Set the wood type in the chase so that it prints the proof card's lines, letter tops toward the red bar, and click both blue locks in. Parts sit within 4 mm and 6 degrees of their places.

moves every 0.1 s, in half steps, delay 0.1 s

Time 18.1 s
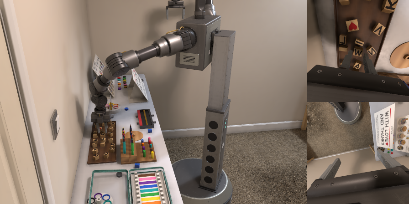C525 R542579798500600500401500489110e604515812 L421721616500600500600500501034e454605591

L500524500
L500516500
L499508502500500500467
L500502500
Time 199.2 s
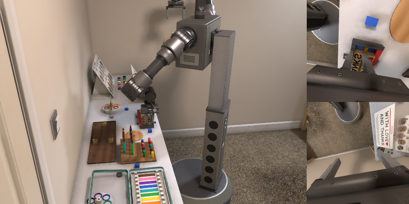C525 R542579798500600500401500489110e603515812 L492723653498599512401500488028e472637587

L500474500
L500454500
L500442481496500499500
L499442449490500499508e465448492
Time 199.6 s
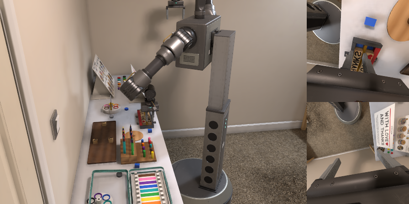C525 R543579798500600500401500489110e603515812 L493716652498599512401500488028e469633588

L500458417486498497500e477436469
L500482398484498497500e504444442
L500508409486500497500
L502528441492500499500
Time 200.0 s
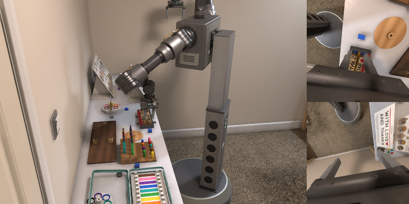C525 R542579798500600500401500489110e603515812 L492709635500600503401500487036e468623578

L499530472496500501500
L499516491
hold
L499500502
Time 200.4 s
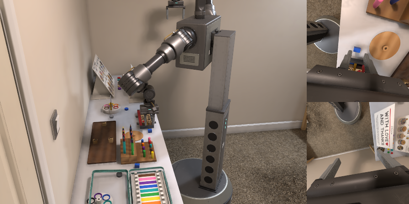C525 R542579798500600500401500489110e604515812 L492714630500600500401500488036e471623575

hold
hold
hold
hold
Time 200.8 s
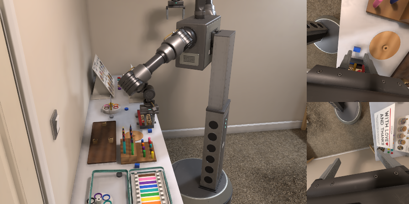C525 R543579797500600500401500489110e603515812 L492714630500600500401500488036e471623575

L500502500
L502516501
L504530499
L504536499
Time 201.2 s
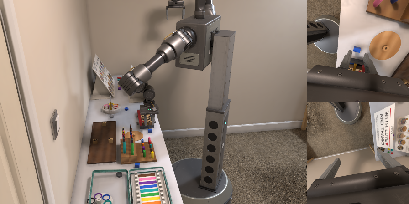C525 R543579798500600500401500489110e603515812 L492716630500600500401500488036e472625575

L503536499500502500500
L502534501
L500528500
L500518500
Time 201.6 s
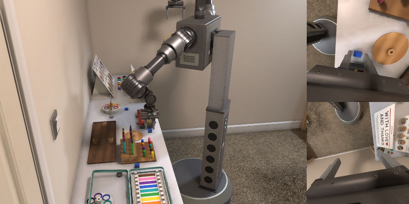C525 R542579798500600500401500489110e603515812 L493723630500600499401500488036e474628575

hold
hold
L500500500
L500500500500500500464
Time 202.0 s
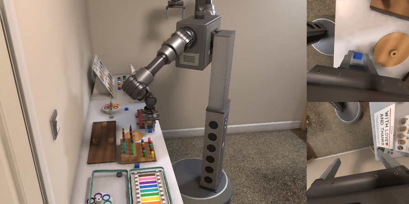C525 R543579798500600500401500489110e603515812 L493725630500600500401500488036e474628575

hold
hold
hold
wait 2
L500478500
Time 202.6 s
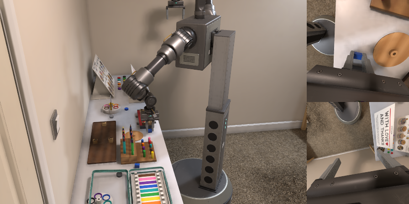C525 R543579798500600500401500489110e603515812 L493725630500600500401500488024e474628575

L499452502
L495430507
L491422520e455470531
L478436545e433472570
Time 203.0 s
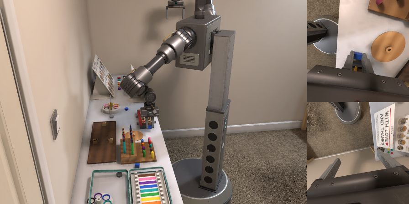C525 R543579797500600500401500489110e603515812 L492714631499600500401500488024e470623577

L463458570e418470598
L459496573e432478597
L465526562e461496575
L481542536e489516536
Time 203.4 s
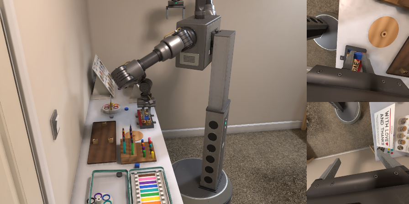C525 R542579798500600500401500489110e603514812 L486709644500600499401500488024e457620595

L493540513
L500526500
L500510500
hold
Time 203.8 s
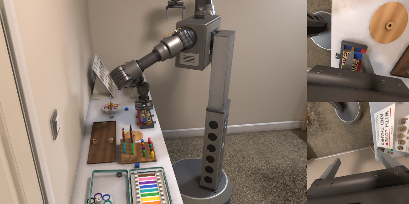C525 R543579797500600500401500489110e604515812 L484716647500600499401500488024e458623597

L499500502
hold
hold
hold
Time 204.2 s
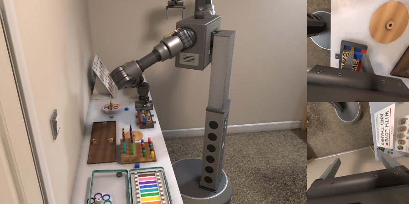C525 R542579798500600500401500489110e604515812 L484716647500600500401500488024e458623597

hold
hold
L500502500
L501504496
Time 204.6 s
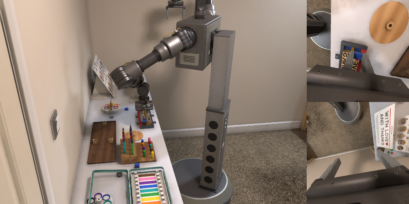C525 R542579798500600500401500489110e604515812 L484716647500600500401500489024e458623596

L502508494
L501510496
L501512498
L498512499
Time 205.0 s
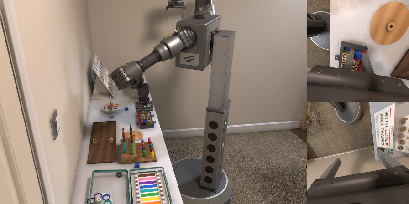C525 R543579797500600500401500489110e604515812 L484717646500600500401500489024e459624596

L498512499
L500510500
L500512500
L500512500
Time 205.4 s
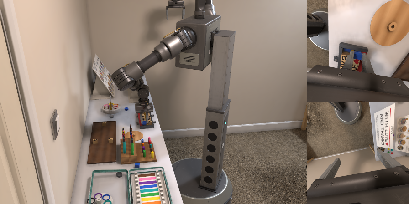C525 R542579798500600500401500489110e604515812 L484720646500600500401500488024e460625595

L500512500
L500510500
L500510500
L501512498
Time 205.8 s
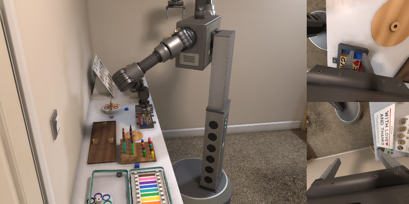C525 R543579798500600500401500489110e604515812 L484722646500600500401500489024e460626595

L503512499
L503514499
hold
L498500499
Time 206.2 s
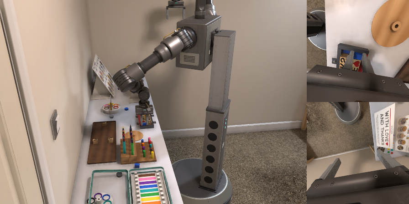C525 R543579798500600500401500489110e603515812 L484723646499600500401499488024e460627595

hold
hold
hold
hold
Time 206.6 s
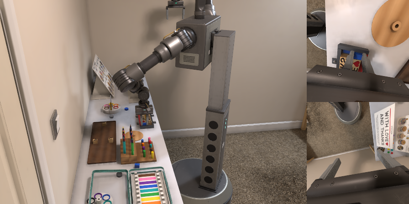C525 R543579798500600500401500489110e603515812 L484723646500600500401500488024e460627595

hold
L501498498
L500496500
hold
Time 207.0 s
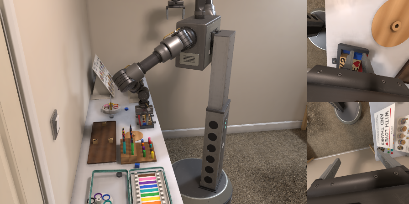C525 R542579798500600500401500489110e604515812 L484723646500600500401500488024e460627595

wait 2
L500498500
L500500500500500500510
L500500500500500500503
hold
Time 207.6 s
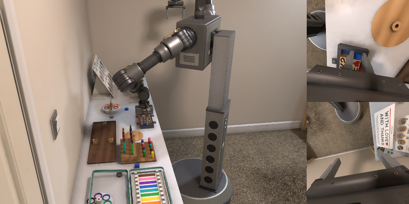C525 R543579798500600500401500489110e604515812 L484723646500600500401500488029e460627595

L500494500
L500486500
L500472500
L499454497
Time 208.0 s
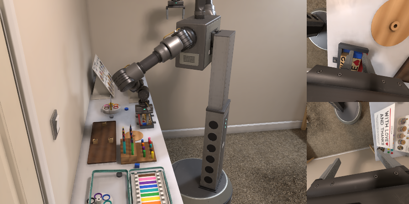C525 R542579798500600500401500489110e604515812 L484720646500600500401500488027e460625595

L500430500
L499412502e467442516
L499406502e455420531
L500410500e451404538
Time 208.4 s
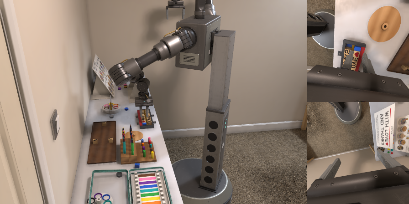C525 R543579797500600500401500489110e603514812 L484703646500600500401500488027e453614598

L500434500e465422534
L500460500e479450522
L503482499
L501494498
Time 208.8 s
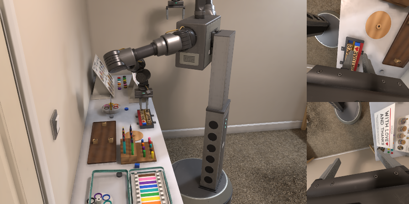C525 R543579798500600500401500489110e603515812 L484693646500600500401500488027e448602602

hold
hold
hold
hold
B500500501
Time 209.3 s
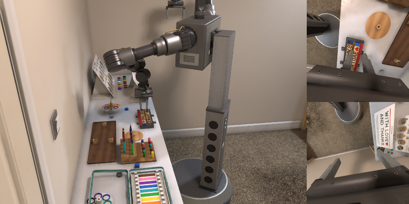C525 R542579798500600500401500489110e603515812 L484693646500600500401500488027e448602603

B500500509
B500500524
B500500541
R495500496 L500500496 B500500555
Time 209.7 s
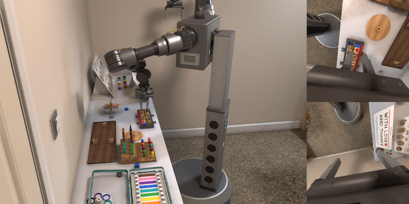C525 R537579796500600500401500484110e594515813 L486693642500600499401500484027e454602594

B500500562
L500502496500498500500 B500500565
B500500564
B500500558
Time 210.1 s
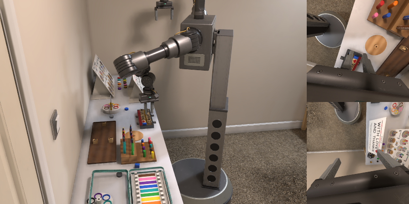C525 R515579785500600500406500465110e568515813 L495693624500600499406500465027e473602571

L501498503 B499500546
B499500530
R503500503 B500500513
R503500505 L500498503500502500500
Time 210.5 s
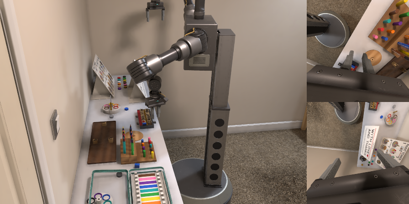C525 R503579776500600501411501454110e555514811 L503693614500600500412500453027e485602560

hold
R500500503
L500500500
hold
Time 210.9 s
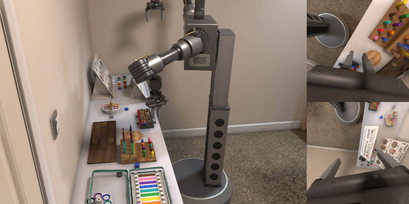C525 R504579777500600500411500454110e556515812 L502693614500600499411500454027e485602561

hold
hold
hold
L508498478502504501509
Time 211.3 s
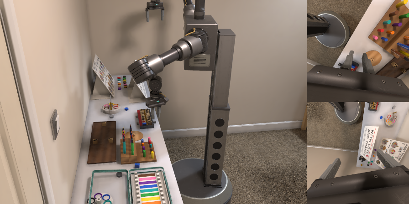C525 R504579776500600500411500454110e556515812 L502693614500600500411500454027e484602561

L517498449504510501500
L528498417506516502500
L536496395506518502500
L542496381506520502500
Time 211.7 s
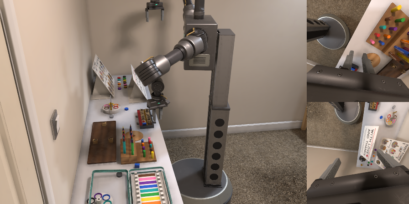C525 R504579777500600500411500454110e556515812 L506693602499600502408500462036e505599540

L542494379507522504500
L543494377507524504500
L539494379506524502500
L528494377506524502500
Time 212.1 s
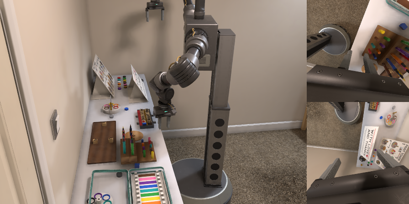C525 R504579776500600500411500454110e556515812 L515692577498600508403500476036e544588524

L511496378509526502500e611464492
Re501502496 L485498388507526501500e561484499
L459500400507524501500
L432502422506520500500
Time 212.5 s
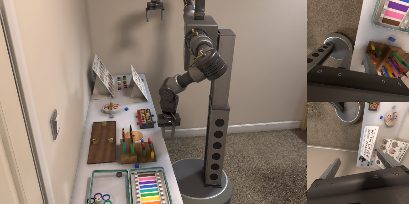C525 R504579776500600500411500454110e556515811 L515691552499599513400500494036e558583523

L414506444504516501500
L403506463503514500500
L402506470503512500500
L406514475503512500500e409520515
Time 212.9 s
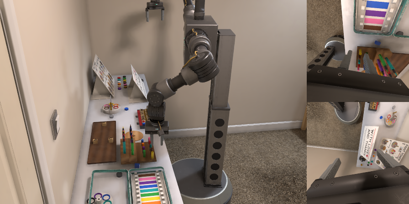C525 R504579776500600500411500454110e556515811 L497692541501598517400500506036e544588524

L417526477502510501500e409520518
L435542481500508500500
L458552488
L477554493500502500500
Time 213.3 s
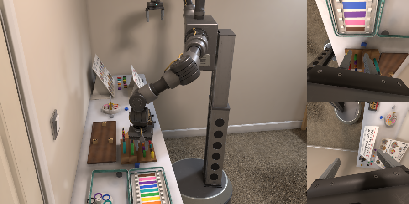C525 R504579776500600500411500454110e556515812 L481699537503598519401500512036e527593529

L490548497
L498528499
L500512500
hold
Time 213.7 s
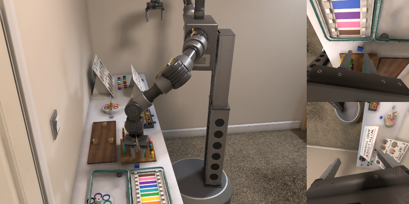C525 R504579776500600500411500454110e556515812 L479707536503598519401500513036e523596531

hold
hold
hold
hold
L498512509
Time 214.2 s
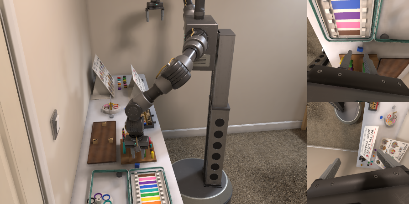C525 R504579776500600500411500454110e556515812 L479707536503598519401500513036e523596531

L496524517
L491538526
L488544529
L491540524
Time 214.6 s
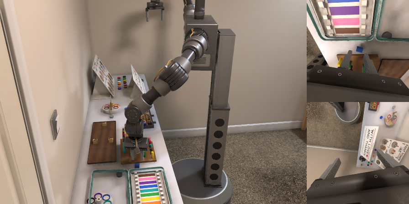C525 R504579776500600500411500454110e556515812 L478714541503598519401500513036e519600533

L494530513
L499516504
L500506503
L502502501
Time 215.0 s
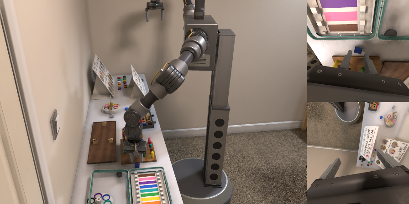C525 R504579776500600500411500454110e556515812 L477718542503598519401500513036e517603535

hold
hold
hold
L500506500508502499500
L500516500515502497500
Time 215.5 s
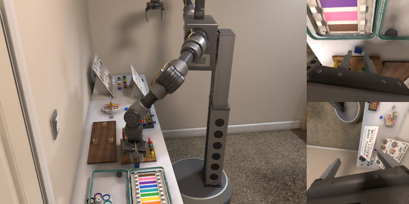C525 R504579777500600500411500454110e556515812 L477719543503598521401500513036e516604535

L500526500514500499500
L500528500510500501500
L500520500506500500500
hold
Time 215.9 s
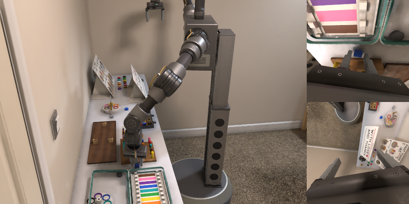C525 R504579776500600500411500454110e556515812 L477724543504596529401500514036e514609538

hold
hold
L500500500500500500464
hold
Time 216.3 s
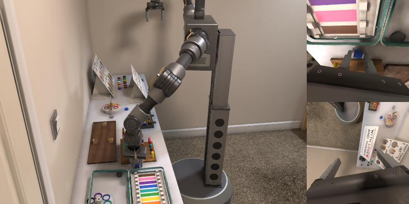C525 R504579777500600500411500454110e556515812 L477724543504596529401500513036e514609538

hold
hold
hold
hold
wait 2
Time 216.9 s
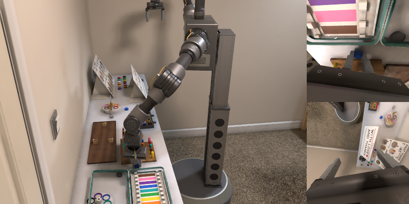C525 R504579776500600500411500454110e556515812 L477724543504596529401500514024e514609538

L500476500
L502448501
L512424507
L528418516500498500500
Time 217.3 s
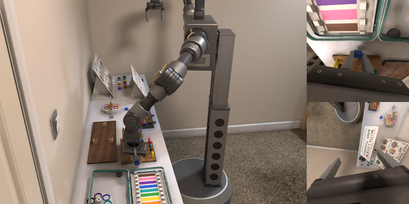C525 R504579776500600500411500454110e556515812 L478715543504596529401500513024e518602534

L558434533500496500500
L585458551501496498500
L603478561501496498500
L606488566503494500500
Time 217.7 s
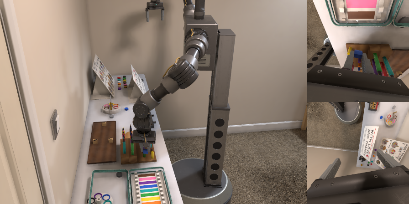C525 R504579776500600500411500454110e556515812 L493705552503596528401500511024e534593527

L599494578503494500500
L583496588500494500500
L560498600500494500500
L538498607501492498500
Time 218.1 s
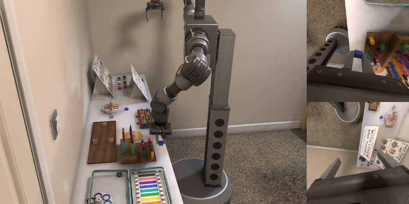C525 R504579776500600500411500454110e556515812 L511704570501596528400500506024e542591525

L514500611503492500500
L496500607500494500500e438534518
L485502605500494500500e421538525
L475502602500494500500
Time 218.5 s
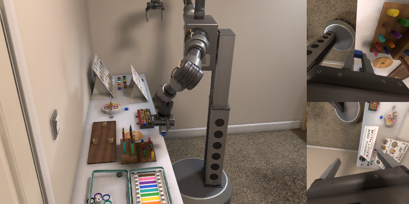C525 R504579776500600500411500454110e556515812 L512704592500596529400500501024e530597528

L472504599501494498500
L467502598500494500500
L467502595500494500500
L464502595502494501500
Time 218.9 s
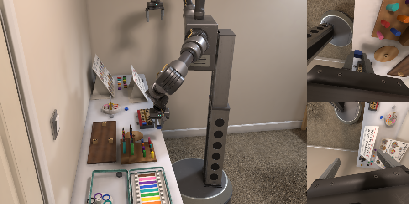C525 R504579776500600500411500454110e556515811 L505705613499596529400500496024e512607538

L465502594500494500500
L465502594500494500500e409528583
L465502594500494500500
L465504594500494500500
